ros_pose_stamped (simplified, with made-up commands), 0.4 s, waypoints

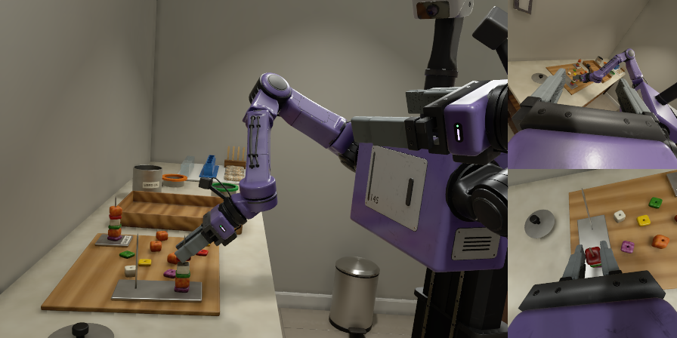R 559 -108 111, 72 -14 -67, -19 -98 1, 30. L 401 359 459, 34 -94 -9, -88 -35 33, 94. Base. Camera 711 815 481, -30 -94 -19, -95 29 8
right_pose: {position: {x: 0.5591, y: -0.1084, z: 0.1111}, orientation: {x: 0.911, y: -0.086, z: 0.401, w: 0.042}}
right_gripper: {position: 0.0298}
left_pose: {position: {x: 0.4010, y: 0.3591, z: 0.4590}, orientation: {x: 0.667, y: -0.317, z: 0.478, w: 0.476}}
left_gripper: {position: 0.0940}
base: {forward: 0.0000, left: 0.0000, turn_left: 0.000}

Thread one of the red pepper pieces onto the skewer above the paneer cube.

right_pose: {position: {x: 0.5591, y: -0.1084, z: 0.1031}, orientation: {x: 0.911, y: -0.086, z: 0.401, w: 0.041}}
right_gripper: {position: 0.0448}
left_pose: {position: {x: 0.4003, y: 0.3591, z: 0.4592}, orientation: {x: 0.667, y: -0.317, z: 0.478, w: 0.476}}
